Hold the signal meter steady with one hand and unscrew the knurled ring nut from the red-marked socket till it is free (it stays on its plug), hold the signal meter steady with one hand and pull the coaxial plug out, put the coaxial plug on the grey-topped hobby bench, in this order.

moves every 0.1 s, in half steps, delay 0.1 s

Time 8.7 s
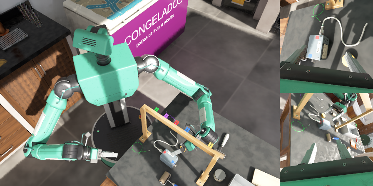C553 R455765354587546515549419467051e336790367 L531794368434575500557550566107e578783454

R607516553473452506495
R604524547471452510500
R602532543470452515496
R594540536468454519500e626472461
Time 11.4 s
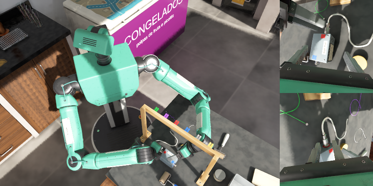C553 R507798369538581545552441561032e397778351 L525799361438578504559543569100e574785447

R510532515530498473500 L479526481525498478500e499458441
R510524515527498478500 L488526490528500473490e501448441
R508516513520500483500 L495524497528500473500e498452446
R503508508512502488497 L498520500525500478494e493460453
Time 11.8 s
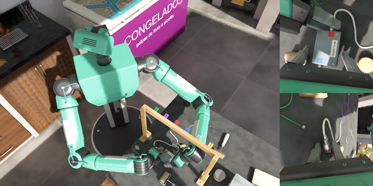C553 R509805372550561562539420547032e394792359 L521805357452585521563518575090e574776434

R501502506507500493497 L500516502520500483500e495468464
R498498502502500498500 L500508502512500488460e494480475
L498502502505500495460e496492486
L498498502502500498460
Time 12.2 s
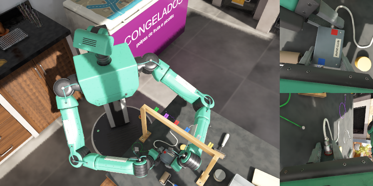C553 R510806372553556564536417543029e393795362 L522808357462587532564500577060e573769426

L498498502500500500490
L498498502500500500490
L498498502500500500490
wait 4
R500496502
R501496504500500500471
R501496504
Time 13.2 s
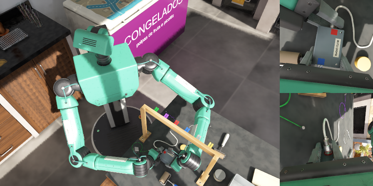C553 R510805372553556564536417543029e393795361 L522808357462587532564500577060e573769426

hold
hold
R498498502498500502500
R498500500487500510500
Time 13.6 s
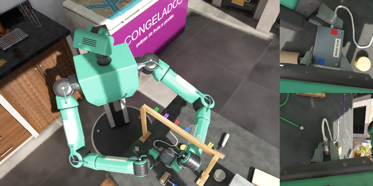C553 R510805373553556564536417543017e393795361 L522808357462587532564500577060e573769426

R496500501475500520500
R494502501455500537500e535438462
R492502499439498552500
R492500499430498559500 L498498500
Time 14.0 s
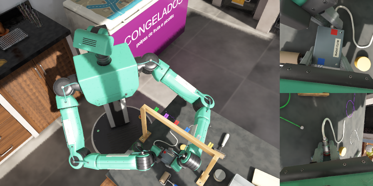C553 R510806372538580546552440561017e401781354 L522808357461586533565500576060e573769426

R492498499432500557500
R492496499446500543500
R494494501466498527500e554458506
R494494503484498515500
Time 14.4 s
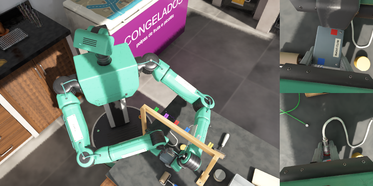C553 R509807371506600507564490576017e414766351 L522808357461586534565500576060e573769426

hold
hold
hold
R501496504513500490510
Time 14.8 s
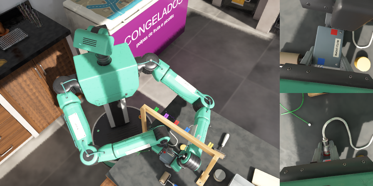C553 R508807371500600500564500577017e418764352 L521808357461586534565500576060e573769426

R503498504527500478500
R503498504547498461500
R503498506563498446500
R503496506570500441500e414608533
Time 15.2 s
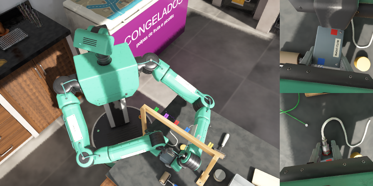C553 R509807372520595525560468573027e404776352 L522808357462586533565500576060e573769426

R503494506568500441500
R501494506554500454500
R501496504534502471473
R500498502507502495500
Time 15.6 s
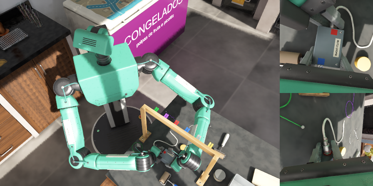C553 R510805373549565559541424550027e394791359 L522808357462586533564500576060e573769426

R498500500480500517500
R496502499455500537500
R493504497439500552500e560410455
R493504495432500559500
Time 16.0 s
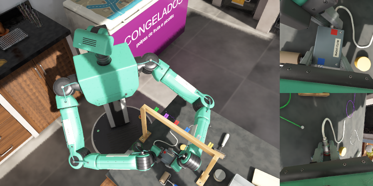C553 R510806372542575551548434558017e397786356 L522808357461586533565500576060e573769426

R493502495432500557500
R493500495448498542500
R495498497468498527510
R496498501495500505500 L496500501498498498500
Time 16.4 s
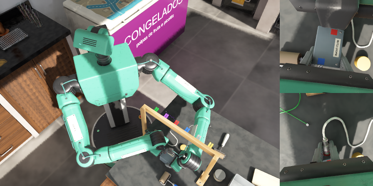C553 R509807371506599508564490576017e414766351 L522808357461586533565500576060e573769426

R499498504520500483500
R499498506545498463500e432570504
R503494508563498446500
R503494508570500441500 L496500501
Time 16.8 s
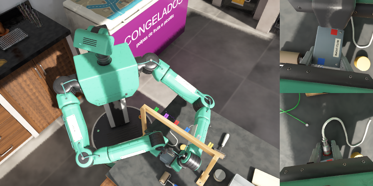C553 R509807372520594526560467573027e404777352 L522808357462586533565500576060e573769426

R503494506568500443500
R503494506552502454500
R501496504532502471473
R500498502507500495500
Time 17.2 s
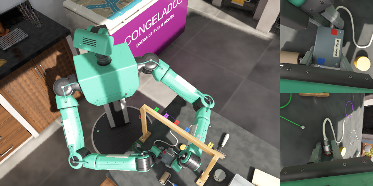C553 R510805373551562560539421547026e393793360 L522808357462586533565500576060e573769426

R498500500482500515500
R496504499455500537500e537438462
R493504497437500554500
R493504495432500559500
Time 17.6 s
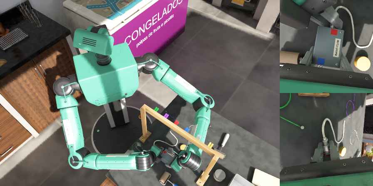C553 R510806372538580546552441562017e401781353 L522808357462586533565500576060e573769426

R493502495433500554500
R493500495446500543500
R495500497468500527510
R498498500495500505500
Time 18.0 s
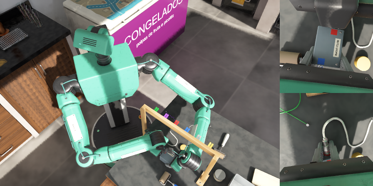C553 R508807371504600505564494576019e416764351 L522808357461586533565500576060e573769426

R499498504520498483500e470532500
R499498504545498461500
R503496508563500446500
R503494508570500441500
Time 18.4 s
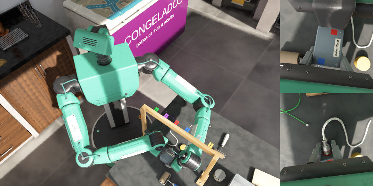C553 R509807372521595525560467573027e404776351 L522808357462586533565500576060e573769426

R503492508568500443500e432606549
R503494506554500454500
R503496504534500471473
R500496502507500493500
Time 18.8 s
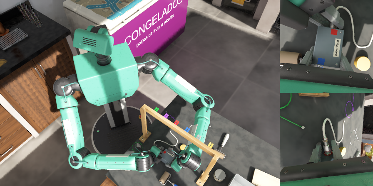C553 R510805373550562561539421548026e394793360 L522808357462586533565500576060e573769426

R498500500480502515500
R496504499455500537500
R493504497439500552500
R493504495432500559500
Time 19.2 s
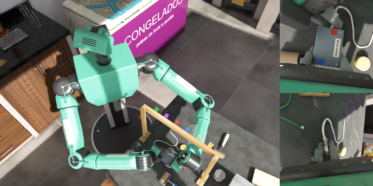C553 R510806372542575551548434558017e397786355 L522808357462586533565500576060e573769426

R493502495432500557500e595404484
R493500495448500542500
R495500497467500525510
R498500500494500503500
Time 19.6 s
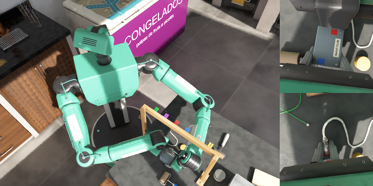C553 R509807371506600507564491576017e414766351 L522808357461586533565500576060e573769426

R499498504522500483500
R499498506547498463500
R503496508563498446500
R503494508570500441500e414608531
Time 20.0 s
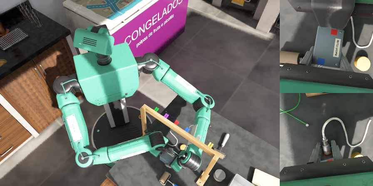C553 R509807372520594526560467573027e404775351 L522808357462586533565500576060e573769426

R503492508568500441500e432610549
R503494506552502454500
R501496504532502471473
R500498502507500495500
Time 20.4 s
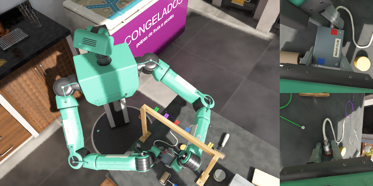C553 R510806373549565559541424550027e394791358 L522808357462586533565500576060e573769426

R496500501482500517500
R494504499455500537500
R492504499437500552500
R491504497432500559500
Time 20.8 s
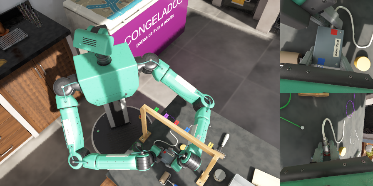C553 R510806372538580546551440562017e400780352 L522808357462586533565500576060e573769426

R490504498434500556500e595404484
R490502498446500545500e581430500
R492500499464500530500
R494500501484500515500
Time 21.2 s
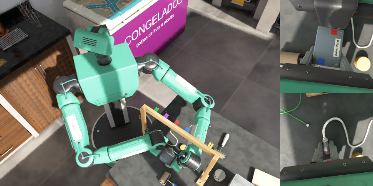C553 R508807371507599508564490576017e414765350 L522808357461586533565500576060e573769426

R494498503495500505500
hold
hold
R498498502513498490510
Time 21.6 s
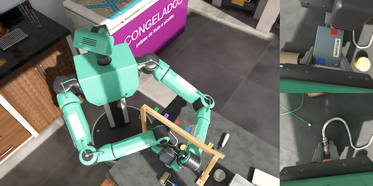C553 R508807371500600500564500577017e417763351 L521808357462586533565500576060e573769426

R503498504527498478500
R503498504545500463500
R505496507563500448500
R503494508570500441500e414610531
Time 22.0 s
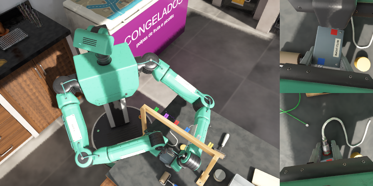C553 R509807372516597519562475575027e409769350 L521808357461586533564500577060e573769426

R503494506568500443500e430610549
R503494506552500456500
R501496504534502471473
R500498502507502493500
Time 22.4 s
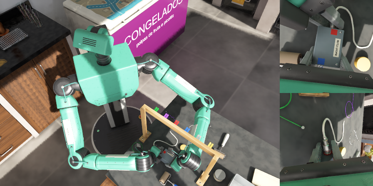C553 R510805373548565559541424550027e394790358 L521808357461586533564500576060e573769426

R498502498480500515500
R496504499455500537500
R493504497439500554500
R493504495432500559500
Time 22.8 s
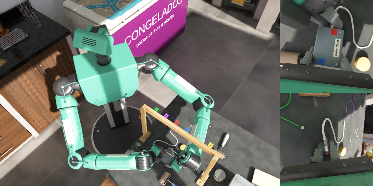C553 R510806372538580546551440561017e400779352 L521808357461586533565500576060e573769426

R491502495432500557500e595404484
R493500495446500545500
R493498497468500527510
R496498501496498503500
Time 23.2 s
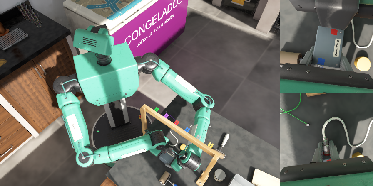C553 R508807371506600507564491576017e414765350 L522808357461586533565500576060e573769426

R499498504520498483500
R501498506545500463500
R503496510563500446500
R505494507570500441500e412610531
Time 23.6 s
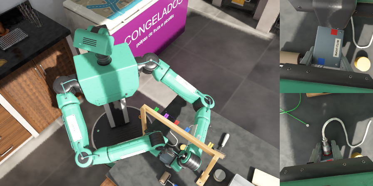C553 R509807372515597519562475575027e409769350 L522808357461586533564500576060e573769426

R505492507568500441500
R503494506554500454500
R500496502534502471473
R500498502507500493500
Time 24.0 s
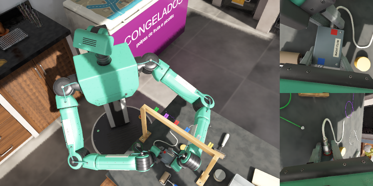C553 R510805373550562561539421548027e393792359 L522808357461586533564500576060e573769426

R498502500482500515500
R496504499457500537500
R493504497437500552500
R493504495430500559500
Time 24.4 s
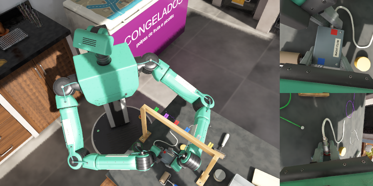C553 R510806372542575551548433557017e396785355 L522808357461586533565500576060e573769426

R491502495434500556500e597404485
R493500495448500544500
R493498497468500527510
R496498501494500503500
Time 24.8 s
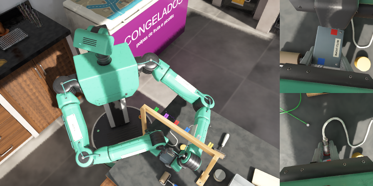C553 R508807371506600508564490576017e414764350 L522808357461586533565500576060e573769426

R499498504520500483500
R501498506545500463500
R505496507563498446500
R505494507570500441500e412612531
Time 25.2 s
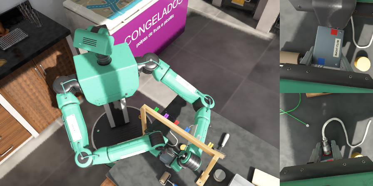C553 R509807372515597519562475574027e409769350 L522808357461586533564500576060e573769426

R503494508568500441500
R503494506554500454500
R503496504534500471473
R500498502507500495500
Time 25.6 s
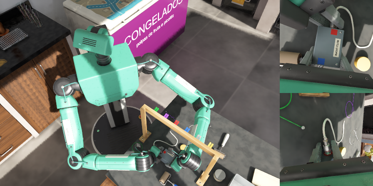C553 R510805373550562561539421547027e393792359 L522808357462586533564500576060e573769426

R496500501480500515500
R494502499455500537500
R493504497439500552500
R491502495432500557500
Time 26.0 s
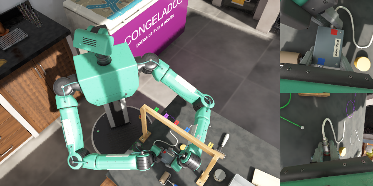C553 R510806372542575551548434558017e396784354 L522808357461586533564500577060e573769426

R491500493432500557500e595400484
R491498495446500545500e581428500
R493498497468500527510
R496496501496500503500
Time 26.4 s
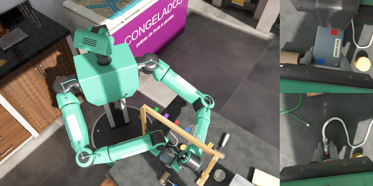C553 R508807371506600507564491576017e414764350 L522808357461586533565500576060e573769426

R501496504519500481500
R501498506545498463500
R503498510563498448500
R505496507570500441500e412612531
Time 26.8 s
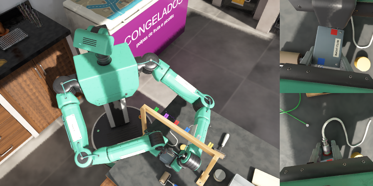C553 R509807372515597519562475575027e409768350 L522808357461586533564500577060e573769426

R505492507568500441500
R503494506554502454500
R501496504534502471473
R498498502507500493500
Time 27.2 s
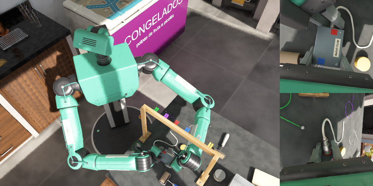C553 R510805373550562560540421547027e392791359 L522808357461586533564500577060e573769426

R498500500480500515500
R496502499455500537500
R491504497439500552500
R490504498432500557500
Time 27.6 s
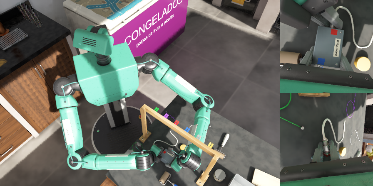C553 R509806372538580546551440562017e399778351 L522808357461586533564500576060e573769426

R490502498434500556500e595402484
R490500498448500544500e581430500
R492498499466500529500e558456508
R492496501482500515500
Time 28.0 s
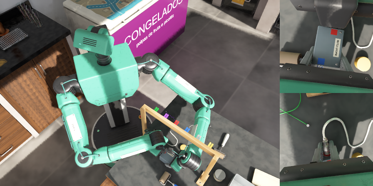C553 R508807371507599508564490576017e413764349 L521808357461586533565500576060e573769426

hold
hold
hold
R501498504513500492510
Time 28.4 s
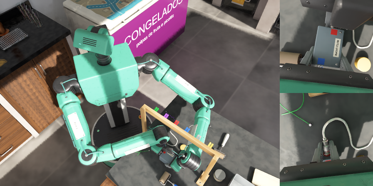C553 R508807371500600499564500577017e417761350 L521808357461586533564500576060e573769426

R503498504529498477500
R505498505549498460500
R505496507563500448500
R503494508570500441500e411612529
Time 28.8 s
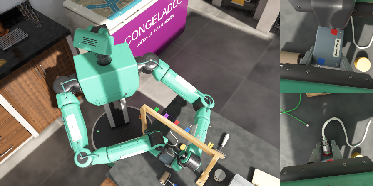C553 R509807372521594526560467573027e403773350 L521808357461586533564500577060e573769426

R503494508568500441500e428612547
R503496506554502454500e455588547
R503494504534502471473
R500498502507500495500
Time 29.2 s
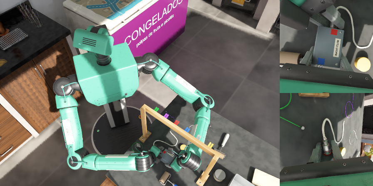C553 R510805373549565559541424550027e393789357 L521808357461586533564500577060e573769426

R498500500482500515500
R496504499455500537500
R493504497439500552500
R493504495432500559500
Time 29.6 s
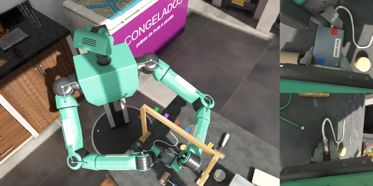C553 R509806372538580546552440562017e399778351 L521808357461586533564500576060e573769426

R491502495434500556500
R493500495448500544500e583430502
R493498497468500527510
R496498501494498503500
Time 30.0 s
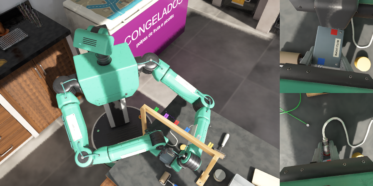C553 R508807371504600505564494576017e416761350 L522808357461586533565500576060e573769426

R499498504520498483500
R501498506545500463500
R503496508563500448500
R503494510570500441500
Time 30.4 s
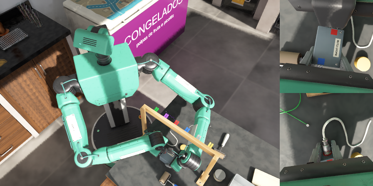C553 R509807372516597519562475574027e408768349 L522808357461586533564500577060e573769426

R505492507568500441500e428614547
R503494506554500454500
R501496504534500471473
R500498502507500493500
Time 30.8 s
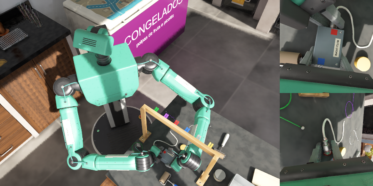C553 R510805373548565559541424550027e393789357 L522808357461586533564500577060e573769426

R498500500482500515500
R496504499457500537500
R493504497437500552500
R493504495430500559500
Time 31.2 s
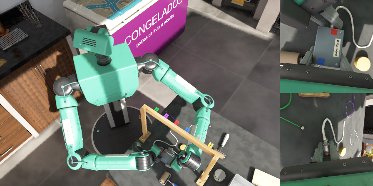C553 R509806372538580546551440562017e399777351 L522808357461586533564500576060e573769426

R493504495434500556500
R493502495448500542500
R493500497468500527510
R496500499494500503500
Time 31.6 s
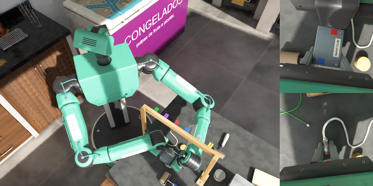C553 R508807371506600508564490576017e414762349 L522808357461586533565500576060e573769426

R501498504520500483500e467534499
R501496506545500463500
R503496510563498446500
R503494508570498441500
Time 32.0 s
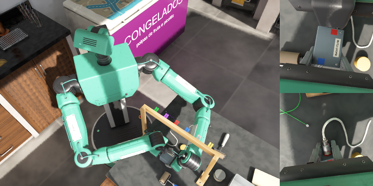C553 R509807372520595525561468572027e403773350 L522808357462586533564500576060e573769426

R503492508568500441500
R503494506554502454500
R503496504534502471473
R500496502507500493500
